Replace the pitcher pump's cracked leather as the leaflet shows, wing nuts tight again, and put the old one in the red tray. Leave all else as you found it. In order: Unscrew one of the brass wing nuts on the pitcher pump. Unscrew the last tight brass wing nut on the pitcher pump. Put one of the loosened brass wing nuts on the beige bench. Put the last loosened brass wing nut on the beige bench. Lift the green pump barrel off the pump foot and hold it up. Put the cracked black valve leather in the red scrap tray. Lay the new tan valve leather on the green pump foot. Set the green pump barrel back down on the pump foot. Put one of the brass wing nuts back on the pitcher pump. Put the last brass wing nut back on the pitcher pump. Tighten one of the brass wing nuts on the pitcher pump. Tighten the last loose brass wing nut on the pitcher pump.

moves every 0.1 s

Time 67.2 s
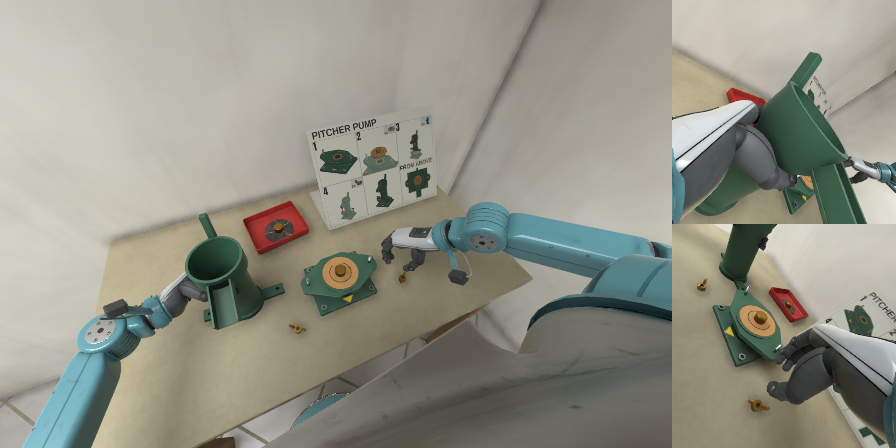C550 R540630328496600499419497559026t515527624i524568625m506568625e622566280 L448616311599504512512482402058t503487622i524414624m507414625e414605211 E472550

R521514502501509495500t500499501i500500501m500501500
R514510501501506496500i500501500
R509506500501504498500
R504503500500502499500
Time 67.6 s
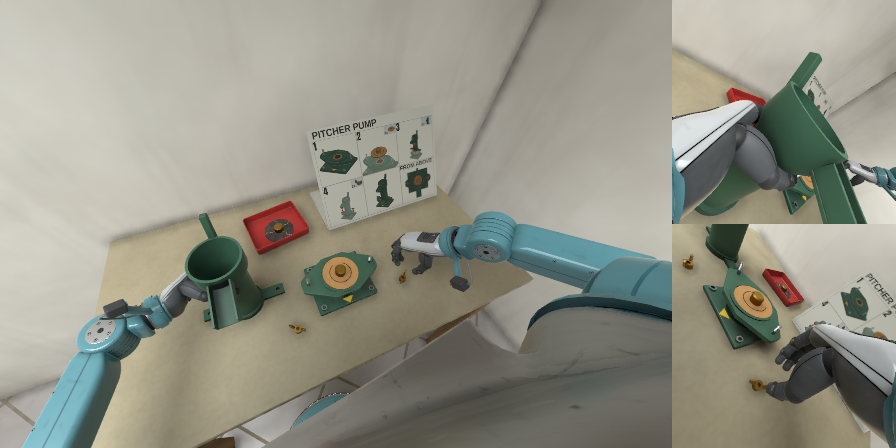C550 R545633329500600500424500565030t515525625i524569625m506569625e622569274 L448616311599504512512482402058t503487622i524414624m507414625e414605211 E472550

hold
hold
hold
L502490497
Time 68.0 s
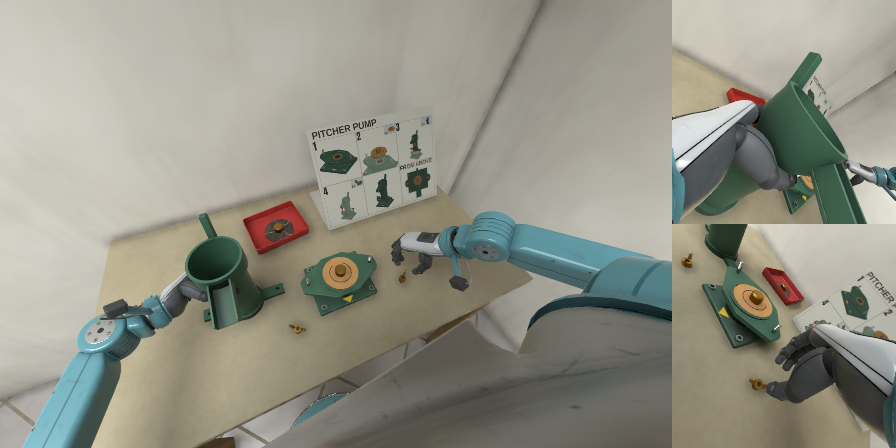C550 R545634329500600500424500565030t515525625i524569625m506569625e622569274 L448616311599504512512482402058t503487622i523414624m507414625e414605211 E472550

L502479497
L501466498t515461492i499522499
L500457500
L503451500
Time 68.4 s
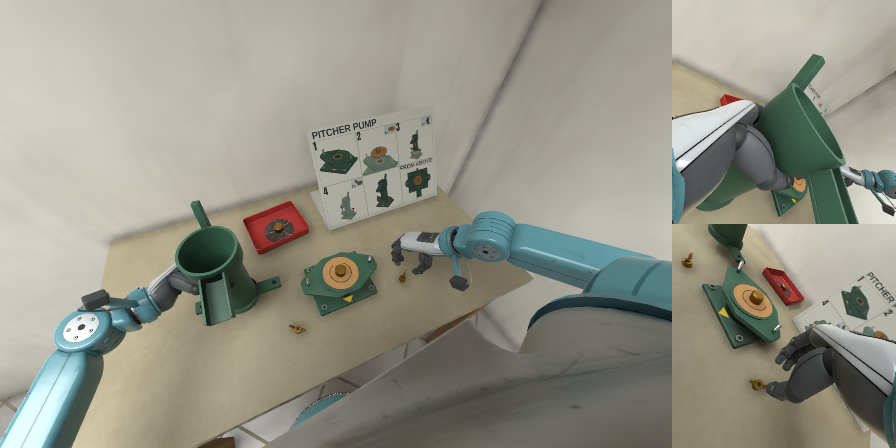C550 R545634329500600500424500565030t515525625i524569625m506569625e622569274 L448604311599504511512482402057t499486621i523414624m506414625e410603209 E472550

R501500499 L508447500
L520451503
L534462506
R501500499 L545477510
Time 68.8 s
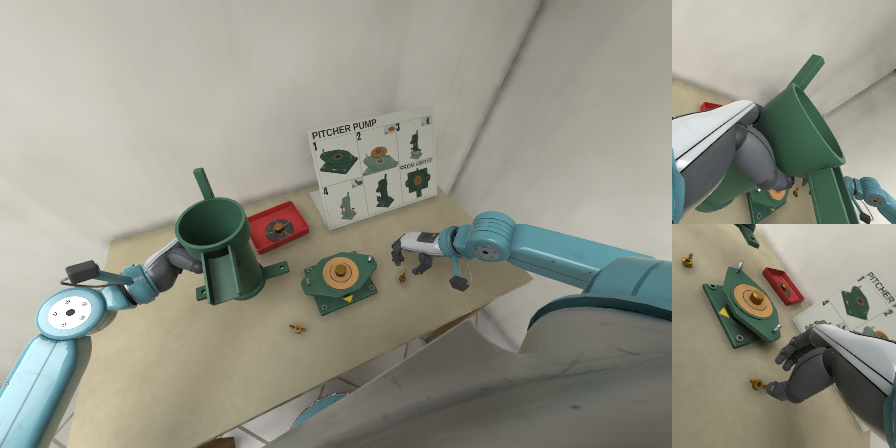C550 R545634329500600500424500565030t515525625i524569625m506569625e622569274 L458588313599504511512481402057t500486621i523414624m506414625e406600212 E472550

L549488511
L550495511
L550496511
L550496512
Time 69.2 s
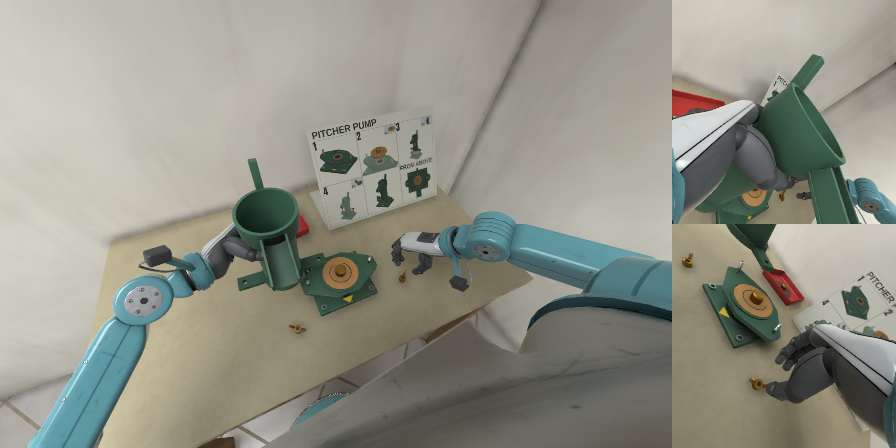C550 R545634329500600500424500565030t515525625i524569625m506569625e622569274 L479589318599504511512481402057t500486621i522414624m506414625e414603220 E472550

L550496512
L549496512e525502522
L546495511e522499522
L539495509e522500518
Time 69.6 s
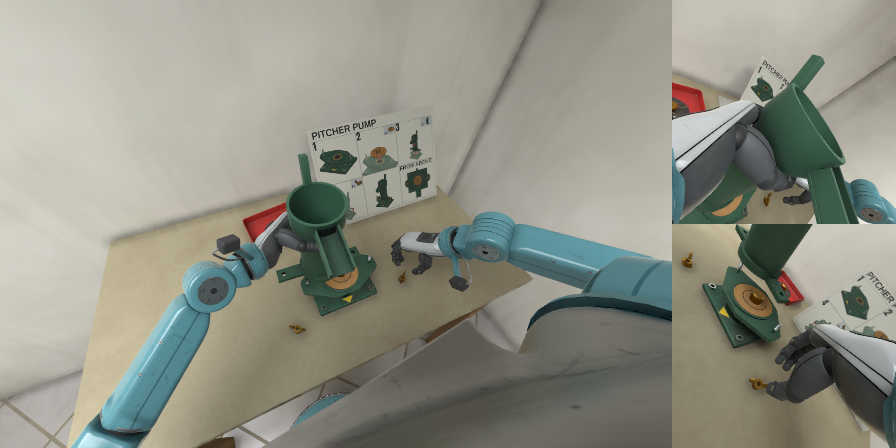C550 R545634329500600500424500565030t515525625i524569625m506569625e622569274 L499590324599504511512481402057t500486621i522414624m506414626e425605229 E472550

L532495507e522501514
L523495504
L515494502
L507493501
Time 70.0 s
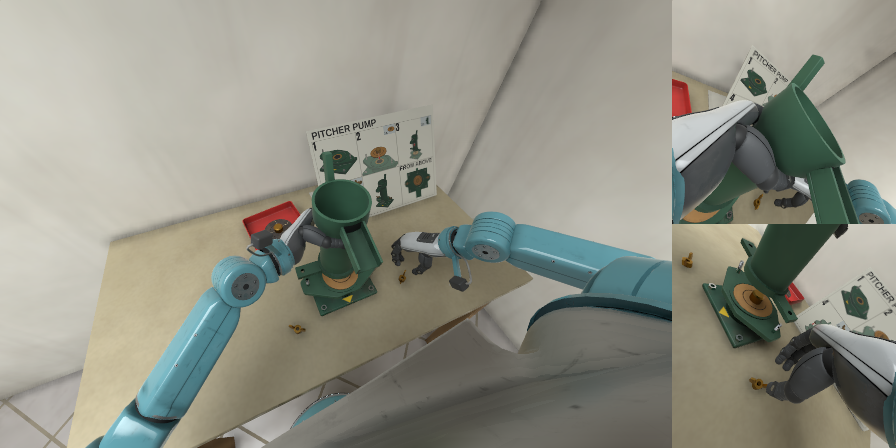C550 R545634329500600500424500565030t515525625i524569625m506569625e622569274 L508590326599504511512482402057t500486621i522414624m506414626e432605233 E472550

hold
L500493499
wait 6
L500493499
hold
hold
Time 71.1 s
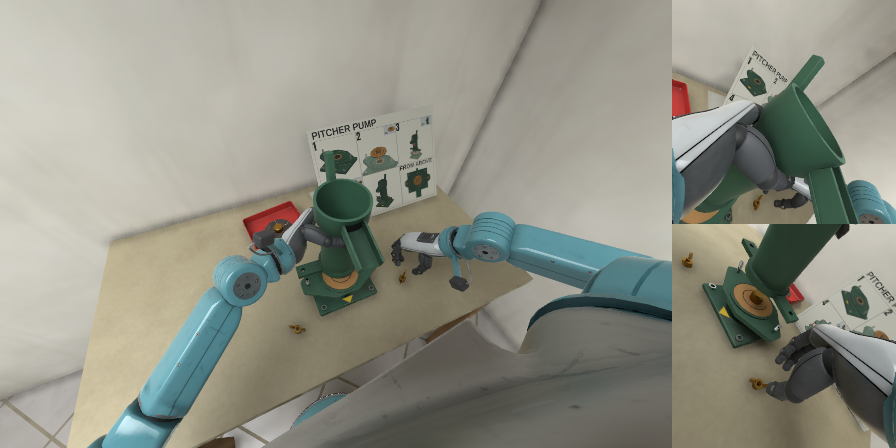C550 R545634329500600500424500565030t515525625i524569625m506569625e622569274 L508590326599504512512482402057t500486621i522414624m506414626e433605234 E472550

L500497499500499500500
L500501498499498498500
L500503498499498499500
L500500499500498501500
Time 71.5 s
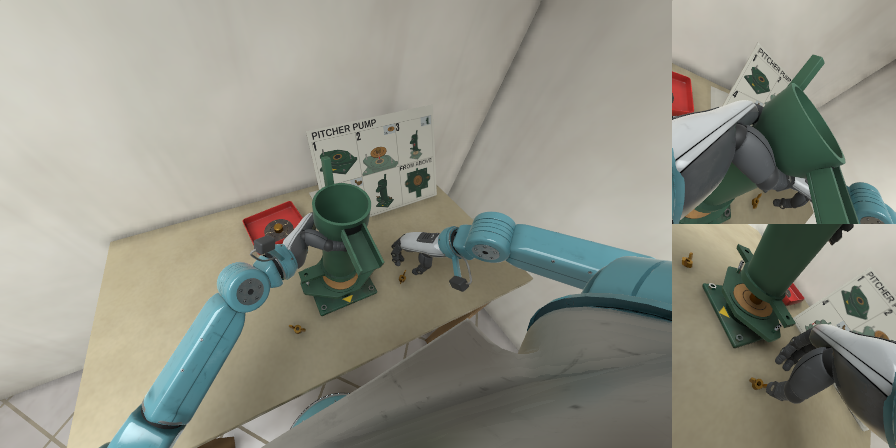C550 R545634329500600500424500565030t515525625i524569625m506569625e622569274 L508593326599501514514479403057t500486621i522414624m506414626e434606232 E472550

L500497499
hold
L500493499501500501500
hold
